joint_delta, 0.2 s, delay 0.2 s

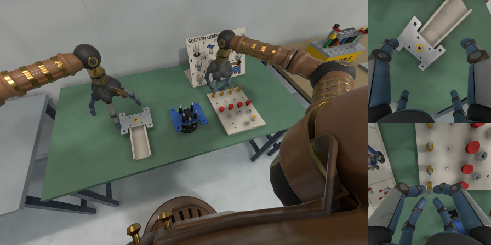R joints 65 79 -94 94 79 -86 -102, 688 -449 110, 0 0 -100, -66 75 0, 32, tips 0 -26 179, 26 0 179, 0 26 179, -25 0 178. L joints 36 86 -95 101 -95 86 -118, 679 113 163, 0 0 -100, -100 6 0, 195, tips 0 110 179, 110 0 179, 0 -110 179, -110 0 179. Torso joints 356. Camera 104 -27 768, 52 -20 -83, -35 -94 0

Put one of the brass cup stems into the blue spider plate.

R501483487497477515500499t500500500i500500500m500500500r500500500 Lt500500500i500501500m500500500r500500500
